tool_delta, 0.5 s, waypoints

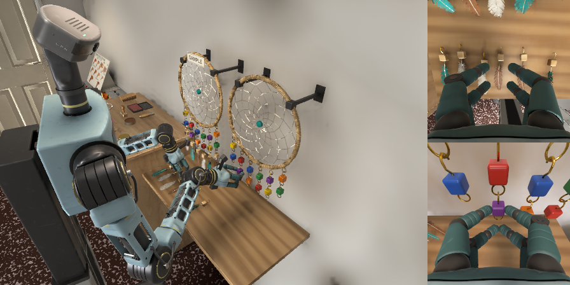R 90 682 815, 73 42 54, 60 0 -80, 18, tips 19 -18 130, 19 17 131, -19 8 128, -19 -7 128. L -158 764 959, 21 97 15, 60 -1 -80, 29, tips 19 23 131, 19 -23 131, -19 -23 131, -19 23 131. Base. Camera 874, 0 54 84, 100 1 0

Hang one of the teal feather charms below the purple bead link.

R484510470500496500512t500495500i500506500m500515503r500485503 L500500500500500500501t500501500m500500500r500500500 B500500500
